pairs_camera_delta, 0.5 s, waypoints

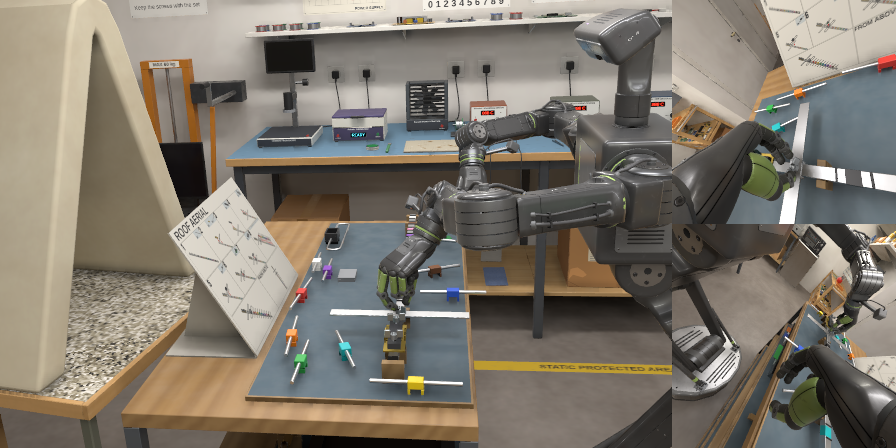R 354 -4 1744, 6 95 31, -14 31 -94, 32, tips 15 23 124, 24 71 125, 7 71 126, -10 40 66, -21 39 59. L 126 154 1415, 5 94 33, 90 -19 40, 16, tips 15 -32 124, 24 -62 125, 6 -62 125, -10 -40 66, -21 -39 59. Base. Camera 683, -5 -95 -31

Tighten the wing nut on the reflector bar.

R: position x=+0 y=+0 z=+0 rotation rx=+0.0 ry=-0.1 rz=+0.1 grip=+1 thumb thumb_x=+0 thumb_y=+0 thumb_z=+0 index index_x=+0 index_y=+0 index_z=+0 middle middle_x=+0 middle_y=+0 middle_z=+0 ring ring_x=+0 ring_y=+0 ring_z=+0 little little_x=+0 little_y=+0 little_z=+0 | L: position x=+3 y=+8 z=+3 rotation rx=-2.4 ry=-24.4 rz=-8.2 grip=-1 thumb thumb_x=+0 thumb_y=-1 thumb_z=+0 middle middle_x=+0 middle_y=+0 middle_z=+0 ring ring_x=+0 ring_y=+0 ring_z=+0 little little_x=+0 little_y=+0 little_z=+0 | base forward=+0 left=+0 turn_left=+0.0
